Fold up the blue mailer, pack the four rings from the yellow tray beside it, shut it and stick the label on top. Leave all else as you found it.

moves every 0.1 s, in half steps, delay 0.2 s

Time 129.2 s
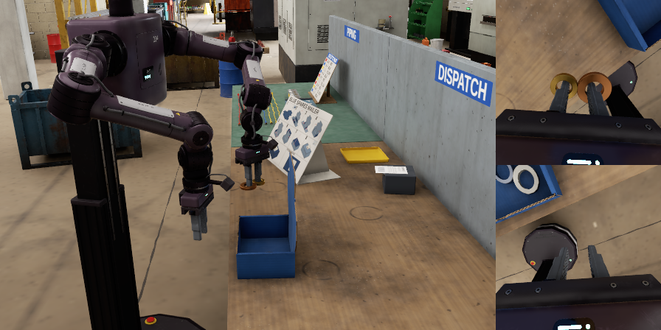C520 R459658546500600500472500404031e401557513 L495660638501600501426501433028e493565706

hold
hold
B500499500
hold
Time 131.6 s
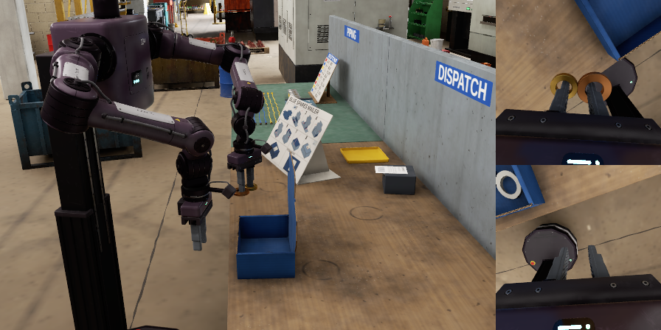C520 R460658532500600500480500402031e404557495 L489660626501600501432501427028e482565695

B499483509
B499483509
B499483509
B499483509
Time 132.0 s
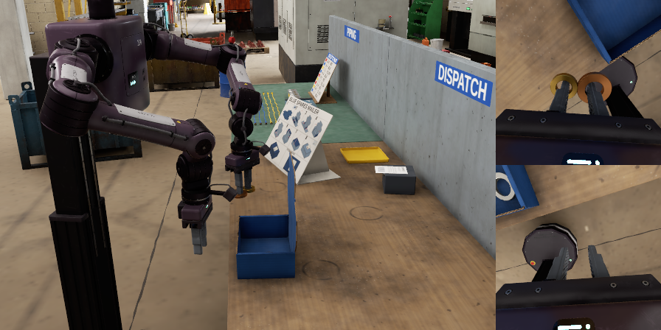C520 R461658527500600500483500401031e406557487 L487660622501600500434501425028e477565689

B499483509
B499483509
B499483509
B499483509
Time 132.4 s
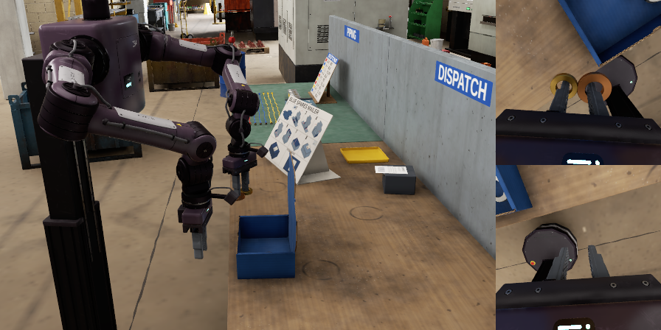C520 R461658521500600500486500401031e408557480 L485660617501600501436501423028e473565685

B499483509
B499483509
B499483509
B499484509
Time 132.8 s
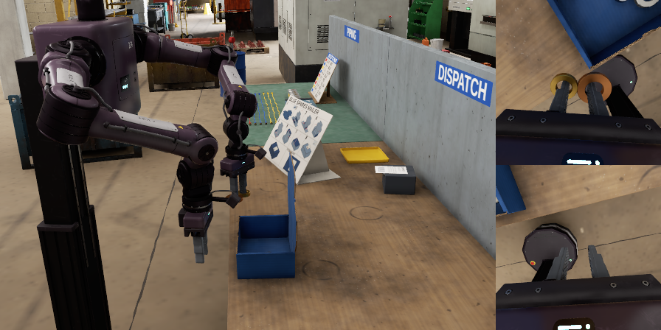C520 R462658517500600500488500401031e410557476 L483660613501600501438501422028e471565681

B498484508
B498484508
B499485508
B500486508
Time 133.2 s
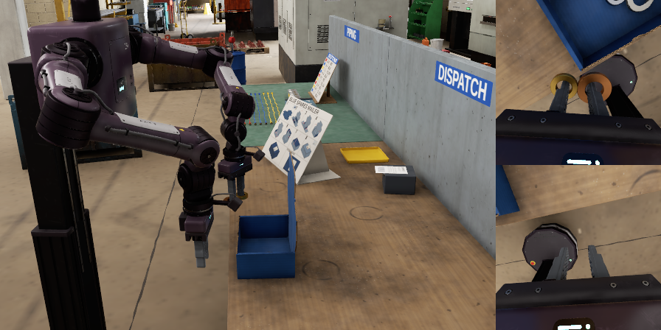C520 R463658512500600500491500400031e412557468 L481660608501600501440501420028e466565675

B499486507
B499486507
B499487507
B499488507
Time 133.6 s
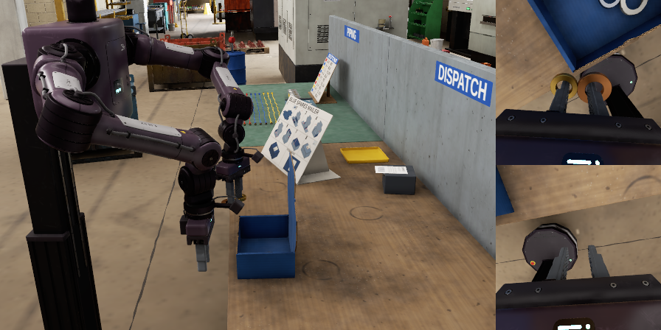C520 R464658507500600500493500400031e415557462 L480660604501600501442501418028e463565671

B499488506
B500489506
B500490505
B499491505
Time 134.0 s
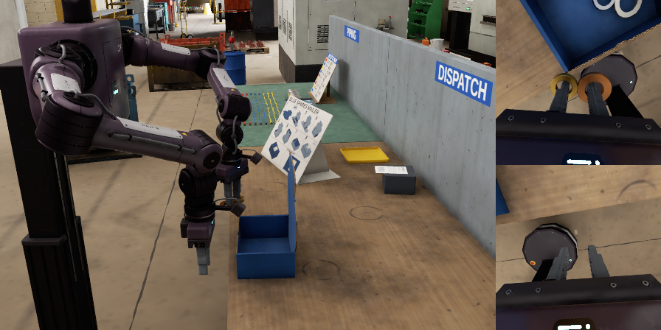C520 R465658504500600500495500400031e416557459 L479660602501600501443501418028e462565668

B499491505
B499492504
B500493503
B500494503
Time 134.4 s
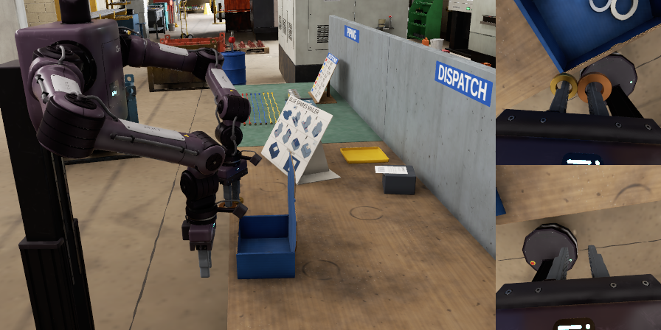C520 R466658502500600500497500400031e417557455 L478660599501600501445501417028e460565665

B500495503
B499496502
B500497501
B500498501
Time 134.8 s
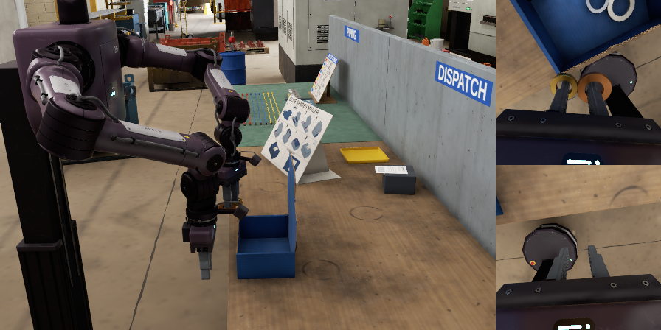C520 R466658500500600500497500400031e418557453 L478660597501600501446501416028e459565663

hold
hold
hold
hold
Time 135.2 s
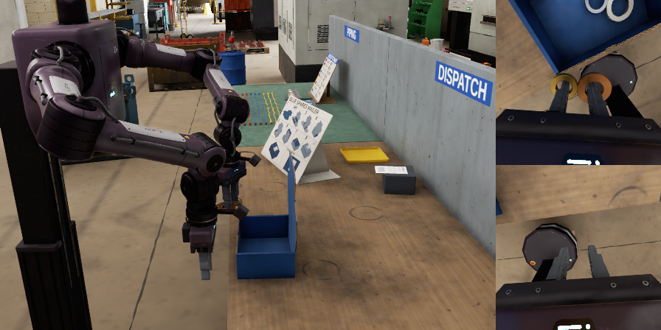C520 R466658499500600500498500400031e419557452 L478660597501600501446501416028e458565663

hold
hold
hold
hold
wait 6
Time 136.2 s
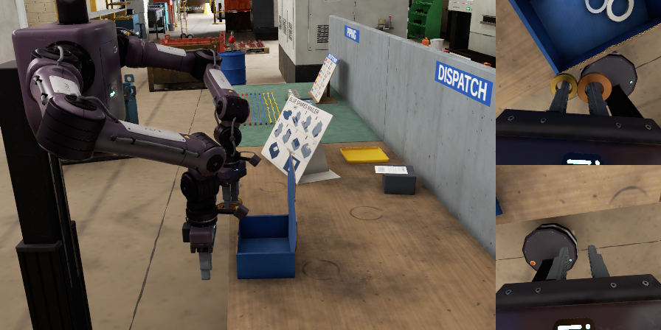C520 R466658499500600500498500400031e419557452 L478660597501600501446501416028e458565663

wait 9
L503500501
L523504494500508500500
L546512485500514500500
L570520476498518501500
L580524473498518501500
L567524480
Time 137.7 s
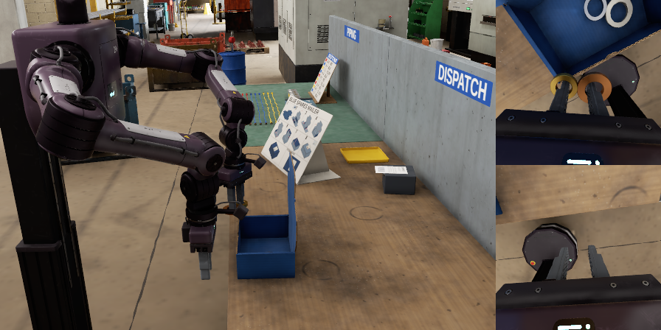C520 R466658499500600500498500400031e419557452 L483662595500600501441501419028e460565659

L544520486499504498500
L519510495
L503500501
hold
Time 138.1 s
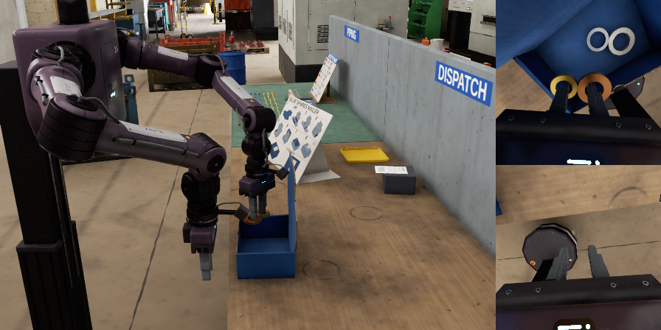C520 R467658499500600500498500400031e419557452 L498668590500600500434500425028e463567647

hold
hold
L501522502
L503546503500498500500
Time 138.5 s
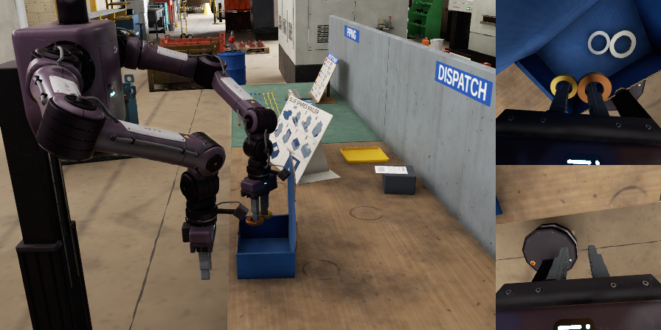C520 R466658499500600500498500400031e419557452 L499668590500600500434500425028e463567647

L505566502e495530463
L507574502e493534453
L505564502
L503546503
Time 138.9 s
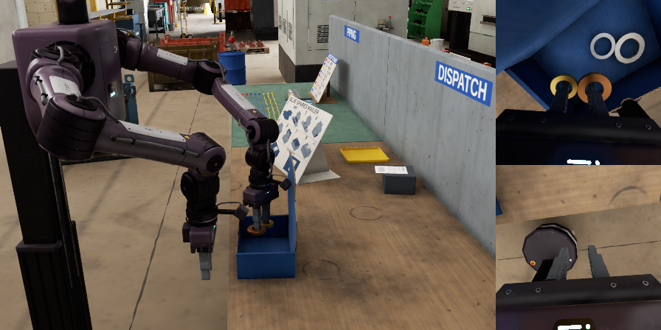C520 R466658499500600500498500400031e419557452 L500680590500600500435500424028e461574640

L501534502
L499524503
L496510501
hold
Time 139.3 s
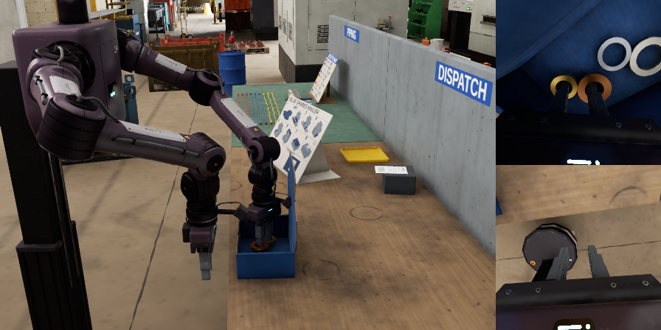C520 R466658499500600500498500400031e419557452 L502690590500600500435500424028e460578635

hold
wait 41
L499498503500500500510
L499498503500500500509
hold
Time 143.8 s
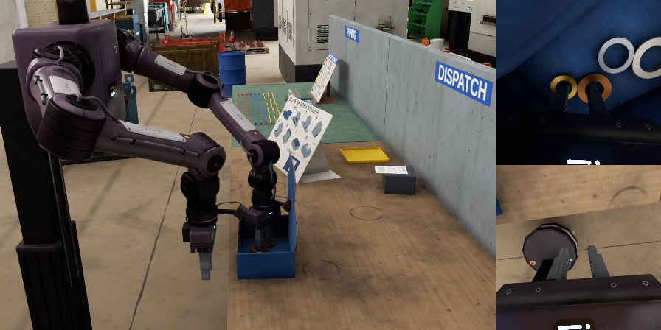C520 R466658499500600500498500400031e419557452 L501692590500600500435500424028e459579635

hold
hold
hold
R499498503500498500500 L496496501
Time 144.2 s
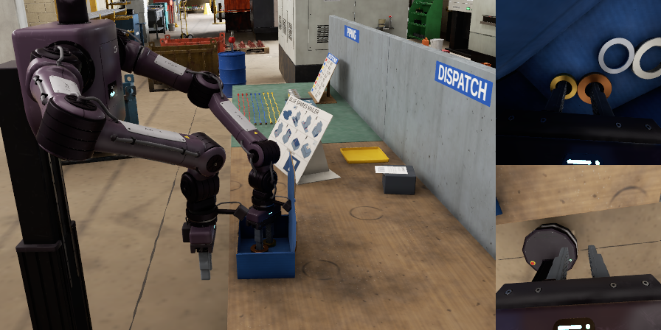C520 R466658499500600500498500400031e419557452 L502692590500600500435500424037e459579634

R500498504506482493500 L496480501
R500498504512464487500 L497462503
R500496504513454484500 L492444503
R500496506515452484500 L488432502
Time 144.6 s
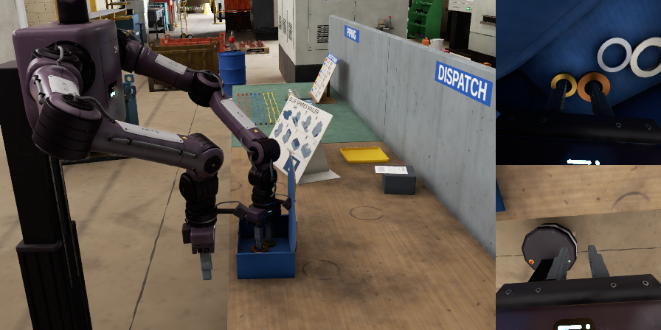C520 R467658500504600505512504401031e415556451 L502688590500600500435500424037e460577637

R499498509515454484500 L486424503e513460529
R499498509515454484500 L485420506500502500500
R501496508515452484500 L478432515493510498500
R500496506515452484500 L470448524485520495500
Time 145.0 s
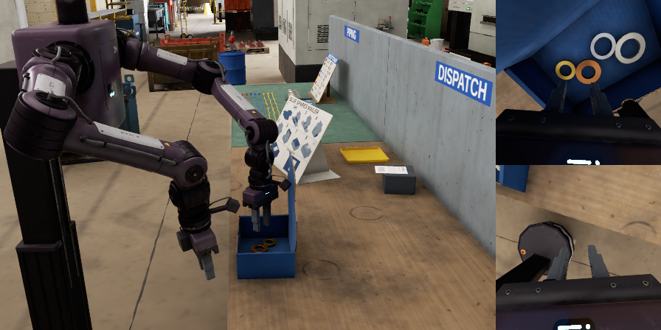C520 R467658501512597520547512413031e406554448 L499671590501600500434500425037e463568646

R498496507513454484500 L463462533480528492500
R496494508513454484500 L459470539478532491500
R496496508515454484500 L457474539478532491500
R498496507515454484500 L459476534478532491500
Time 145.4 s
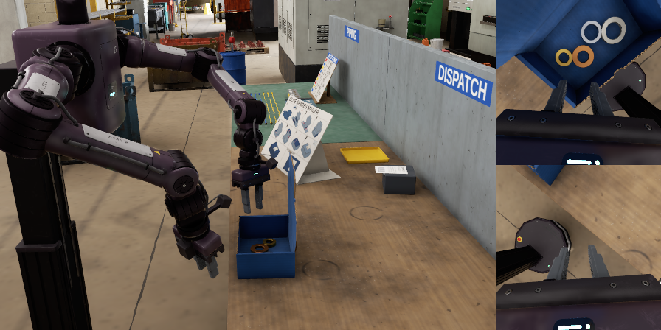C520 R467657502514593533573513433031e402553447 L493663595504599488423496437037e459564661

R498496505515454484500 L467480527480526492500
R498496505514454486500 L475484520485518495500
R497498503507470491500 L485492512492510496500e484490521
R499498503503490497500
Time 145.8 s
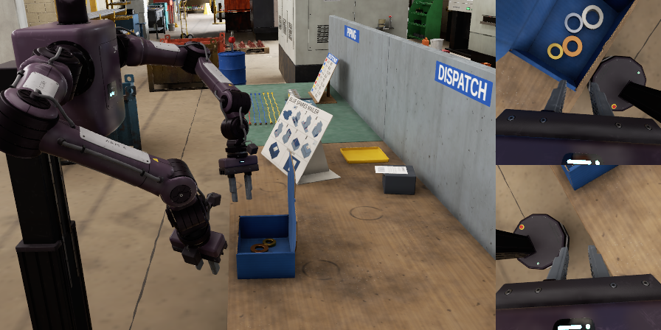C520 R467657503510587548593509465031e401553447 L485658602506596472411493455037e449561680

hold
L498498501
R496498501
hold
L499498503
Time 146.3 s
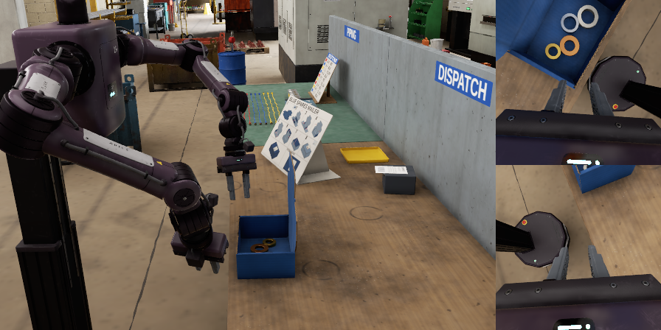C520 R467657503508585551596507473031e402553447 L484657603506595470409493458037e446560683

R495498504 L500500506
hold
hold
hold
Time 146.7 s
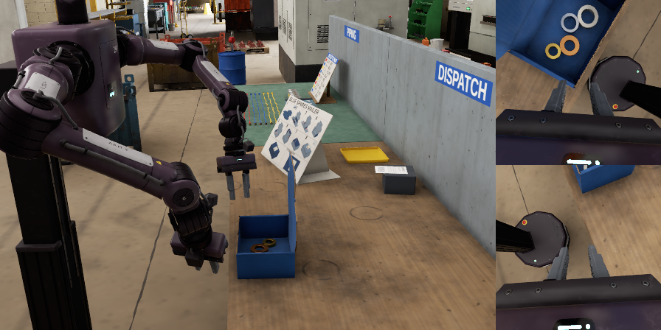C520 R466657504508585551596507473031e402553447 L485657604507595470409493458037e446560684

R514490510499498498500 L509492512496506500493
R535482521501494497500 L521482522492512496500
R557474532503490497500e554506514 L536474534489516493500
R569468543503488497500e567506520 L545468541485520495500
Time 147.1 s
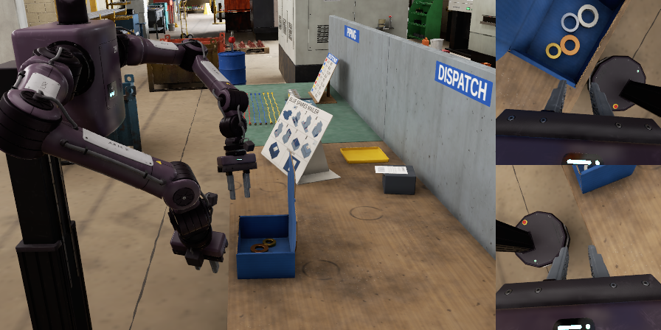C520 R469655505508585551597506475031e405554448 L486656605506594468408493461037e445558685

R579464546503488497500e574506526 L551464547483522494500
R579464546505486496500 L551462547482524492500
R578464544505486496500 L549460546483524494500
R578464544503488497500 L551460545483524494500
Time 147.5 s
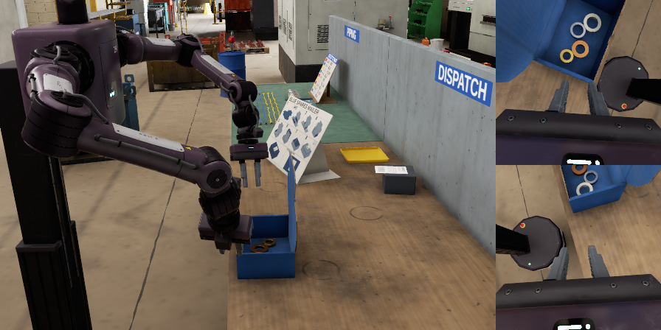C520 R483650512505584554598505482031e416555451 L495650613505591458404493474030e442556689

R580466543504486494500 L554464542482526492500
R580470543504486494500 L556472535482526492500
R581484541503490497500 L558488519489516493500
R577500536 L559504504497506497500
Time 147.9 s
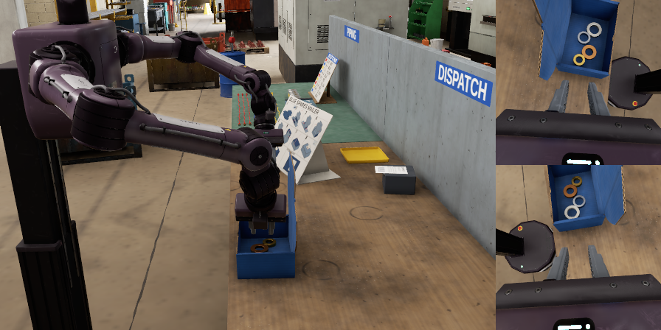C520 R501642522502582558600502493031e432556460 L507642623500584445400497494030e442553688

R561512527499498498500 L547512493
R540514515 L530512489
R515506505 L510506492
R498500501 L497500497
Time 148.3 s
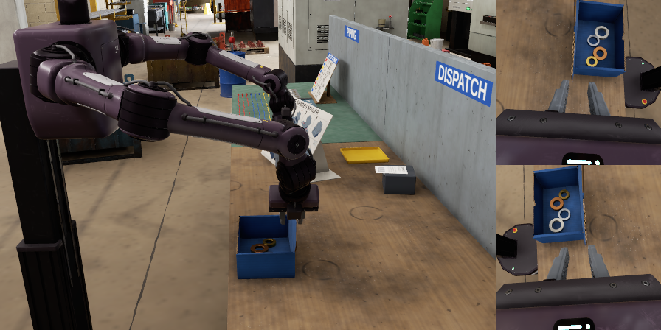C520 R520642530500581559600501499031e449557476 L521643624498581441400499502030e452554677

hold
hold
hold
hold
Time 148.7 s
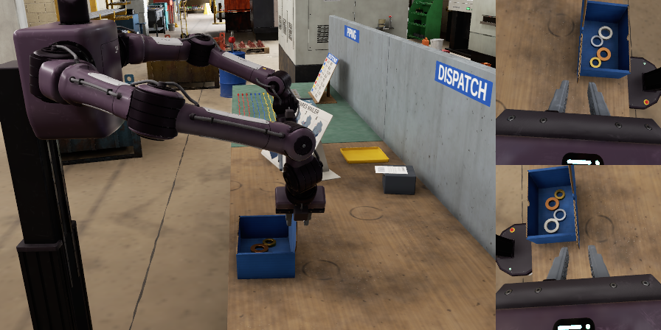C520 R520643530500581558600501498031e449557477 L522643624498581441400499502030e452554677

R500500500 L497500499
R497500499 L497500497
hold
hold
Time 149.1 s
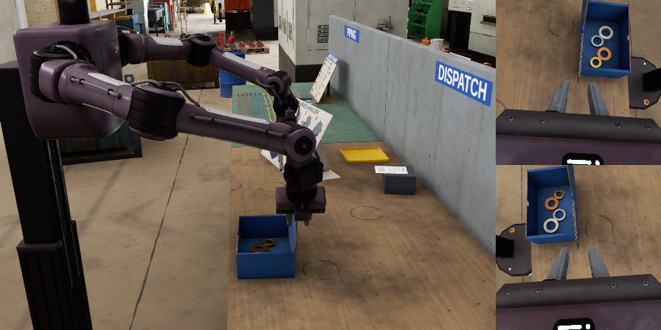C520 R521643530500581558600501498031e449557477 L522643624498581441400499502030e453554677

hold
hold
R495512510 L496510489
R495524521503500501500 L494524479499498503500
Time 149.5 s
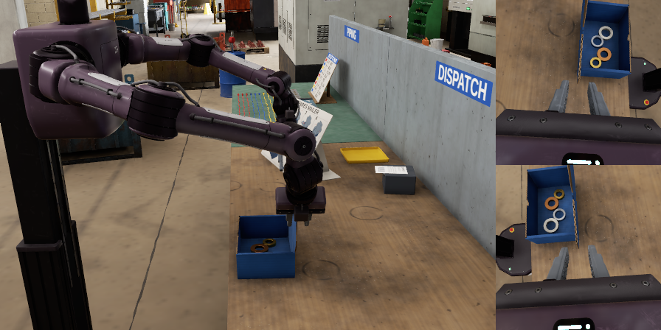C520 R521643530500581558600501498031e449557477 L522643623498581441400499502030e453554677

R494530525 L494528477
R496530523 L496526478
R495526521 L495524481
R495520517 L496520482
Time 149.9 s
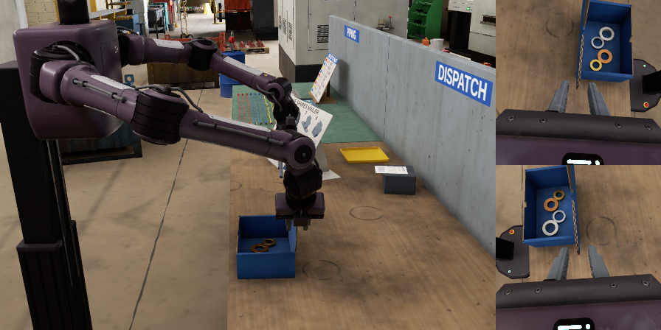C520 R521650535500580559600501499031e451561480 L522649619498581441400498501030e454558674

R497510510 L497512491
hold
hold
hold
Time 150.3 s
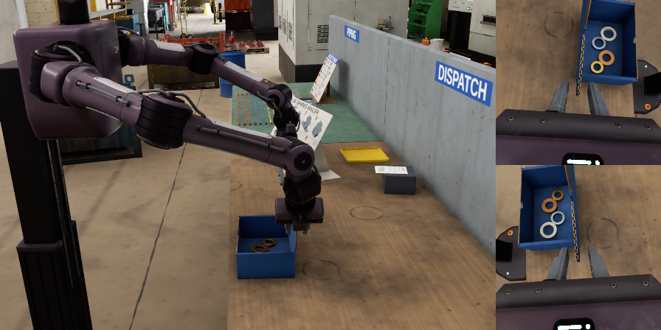C520 R521653538500581559600501498031e451563482 L522653617498581441400498501030e455560672

R496498500
hold
R494496500 L494496500
hold
L496496500
R496498500
hold
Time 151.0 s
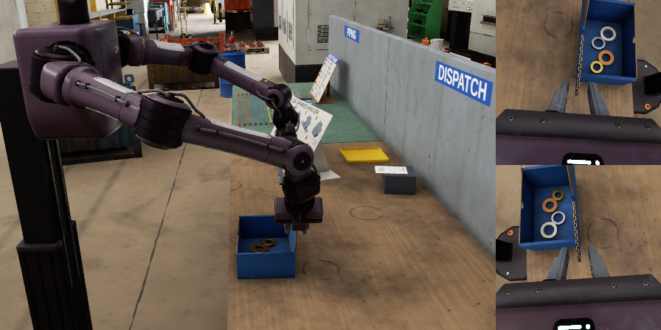C520 R520652538500581559600501498031e451563482 L521652616498581441400498501030e454560673

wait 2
Le501520487
Le503532484
Le502532482
Le503530480
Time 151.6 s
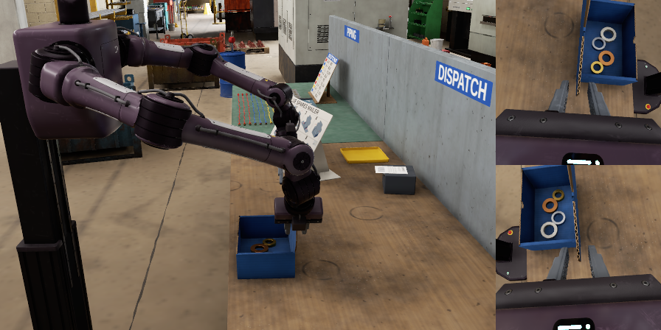C520 R520652537500581559600501498031e451563481 L522652617498581441400498501030e454561672

Le505528479
Le504526477
Le504526477
L496498500e504526475
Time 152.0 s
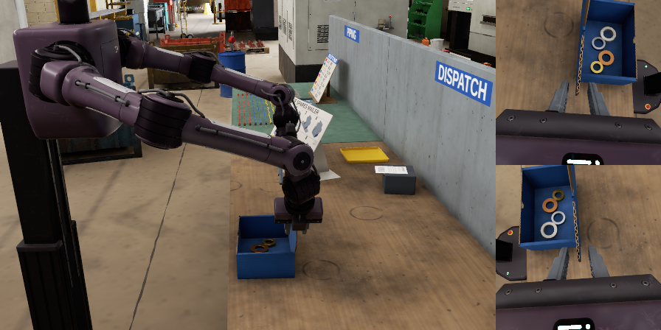C520 R520652538500581559600501498031e451563482 L522652617498581441400498501030e453568671

Le505526473
Le505522473
Le505520473
Le505520473
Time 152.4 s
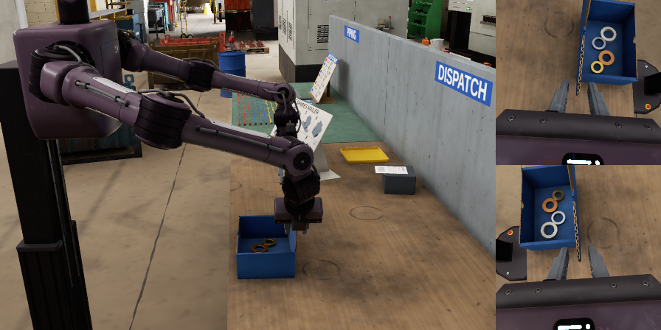C520 R520652538500581559600501498031e451563482 L522652617498581441400498501030e452574668

Le505518473
hold
Re505510513
Re504522518 Le509500484
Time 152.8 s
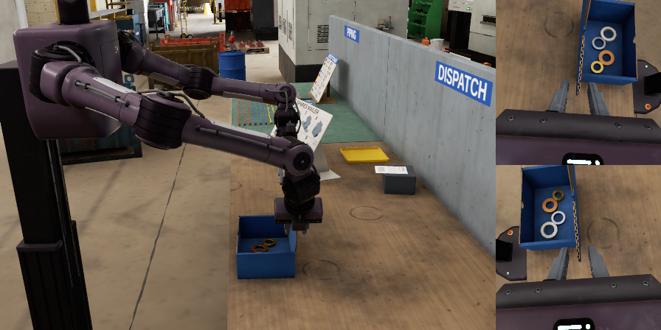C520 R520652538500581559600501498031e451563481 L522652617498581441400498501030e451580664

Re503528520
Re503528520
Re504526522
Re505526524
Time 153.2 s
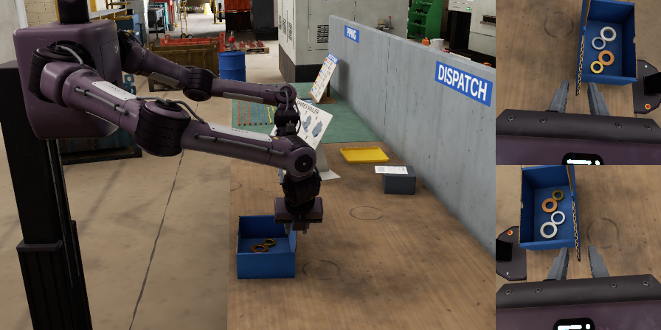C520 R520652537500581559600501498031e450567482 L522652616498581441400498501030e451580663

Re505524526
Re505524526
Re505522526
R494498502500500500470e507520525 L496498500500500500470
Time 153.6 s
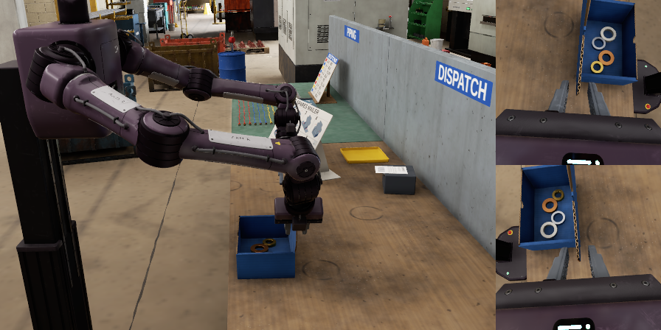C520 R520652537500581559600501498031e450573485 L522652617498581441400498501030e451580663

R494500502e506510521 L495500498
R494502502e506504517 L494502496
hold
L495498498
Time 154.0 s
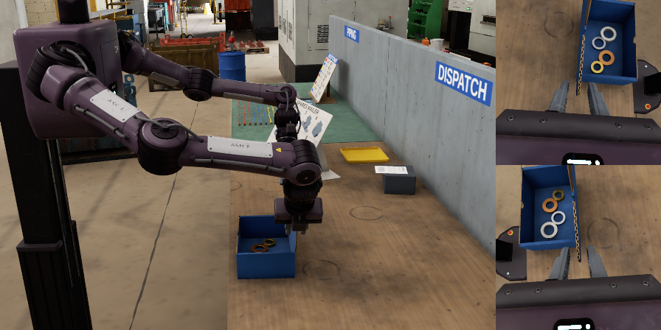C520 R520653538500581559600501498012e449578488 L522653616498581441400498501016e452580663

R494496500500502500500 L495496498502498499500
R492496501500506500500 L493496498500494500500
R490498502500514500500 L489496498500486500500
R486498503500522500500 L484496497502478499500
